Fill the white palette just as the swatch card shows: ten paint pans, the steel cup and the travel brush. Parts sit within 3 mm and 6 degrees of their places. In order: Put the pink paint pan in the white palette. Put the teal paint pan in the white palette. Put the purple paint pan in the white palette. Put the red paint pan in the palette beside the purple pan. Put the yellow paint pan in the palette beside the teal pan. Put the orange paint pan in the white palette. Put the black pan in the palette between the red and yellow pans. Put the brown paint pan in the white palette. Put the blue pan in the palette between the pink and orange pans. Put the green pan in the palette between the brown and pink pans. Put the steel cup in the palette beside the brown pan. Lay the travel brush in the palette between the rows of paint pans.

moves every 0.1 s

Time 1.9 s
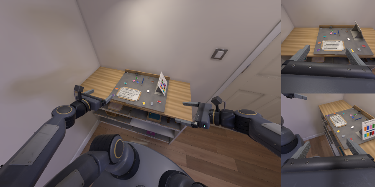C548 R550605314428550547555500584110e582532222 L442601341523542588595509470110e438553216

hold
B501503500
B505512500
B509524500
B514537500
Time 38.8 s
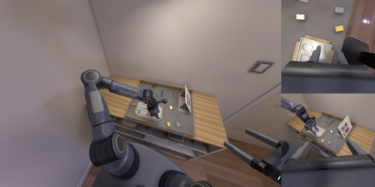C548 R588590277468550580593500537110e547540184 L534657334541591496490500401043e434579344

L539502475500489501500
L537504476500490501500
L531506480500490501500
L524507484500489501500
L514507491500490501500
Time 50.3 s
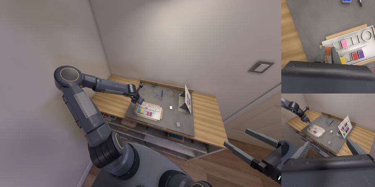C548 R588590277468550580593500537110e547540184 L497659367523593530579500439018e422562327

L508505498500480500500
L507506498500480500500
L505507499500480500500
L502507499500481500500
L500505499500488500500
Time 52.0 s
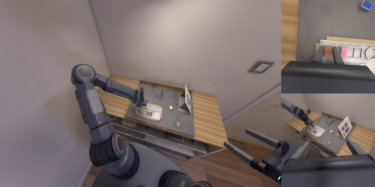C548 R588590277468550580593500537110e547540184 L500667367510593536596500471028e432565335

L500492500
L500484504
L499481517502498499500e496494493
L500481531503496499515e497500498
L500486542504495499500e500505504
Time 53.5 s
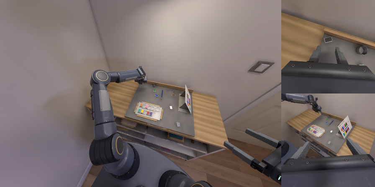C548 R588590277468550580593500537110e547540184 L500658430504586551600500494043e443582348

L500505530505494500500
L499505519505495500500
L500504510504495500500
hold
hold
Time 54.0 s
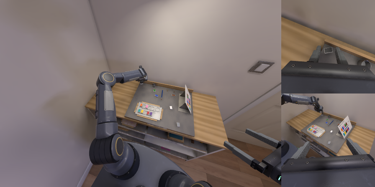C548 R588590277468550580593500537110e547540184 L500660437499583556600500501043e448587351

hold
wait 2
L501510499
L502519499
L501519499
L500510499
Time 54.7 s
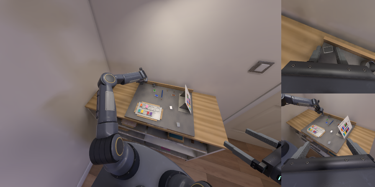C548 R588590277468550580593500537110e547540184 L500666437499583556600500501043e449590352

L500504499
hold
L500499499
L500499499500500500482
hold
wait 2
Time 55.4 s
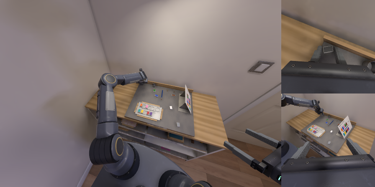C548 R588590277468550580593500537110e547540184 L500668437499583556600500501032e450590352

hold
hold
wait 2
L499491498
L500484494500501500500
L501481485500507500500
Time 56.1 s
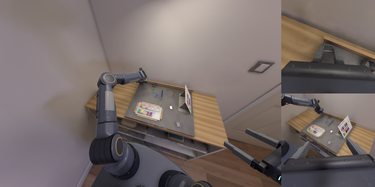C548 R588590277468550580593500537110e547540184 L500665436499583556600500501029e449588351

L502483475500515500500
L503486470500519499500e470484487
L504489467500519499500e471487487
L503492466500519500500
L503494466500520500500
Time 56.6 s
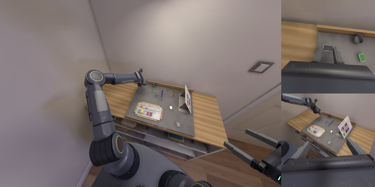C548 R588590277468550580593500537110e547540184 L502659423515583554596500473029e435579344

L503495466500519500500
L504496465500519500500
L504497465500519500500
L503497464500520500500
L503497463500520500500
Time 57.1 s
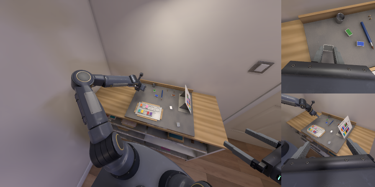C548 R588590277468550580593500537110e548540184 L504656403535582545579500438029e424575337

L502498464500519500500
L502499464499519500500e479508490
L503500464499519500500
L503500464500519500500
L502500464500520500500
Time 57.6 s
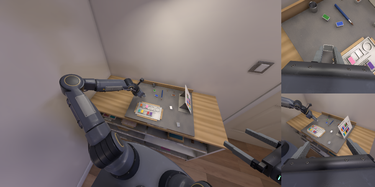C548 R588590277468550580593500537110e548540184 L505656384548583530552500415029e414577332

L502501464500520500500
L502502464500519500500
L502503464500519500500
L501503464500519500500
L501505464500519500500
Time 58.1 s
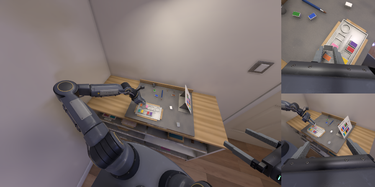C548 R588590277468550580593500537110e548540184 L506657365555583511519501402029e406584328

L501506464500520500500
L501508466500520500500
L501509471500519500500
L501509480500519500500
L500508488499518501500
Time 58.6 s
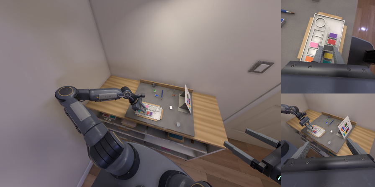C548 R588590277468550580593500537110e548540184 L507662349556582491483501401029e403594329

L500504495500511501500
L500501498500504500500
hold
hold
L500505501
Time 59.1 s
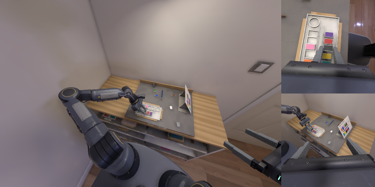C548 R588590277468550580593500537110e548540184 L507663348554583485473500404029e403597330

L500510501
L500509500
L500505500500500500510
hold
L500501500
